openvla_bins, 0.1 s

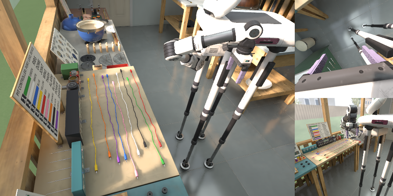R 432 -122 939, -6 74 67, -6 -67 74, 110. Base. Camera 882, 5 -74 -67

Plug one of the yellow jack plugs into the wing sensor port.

128 128 128 128 128 128 255 143 136 135
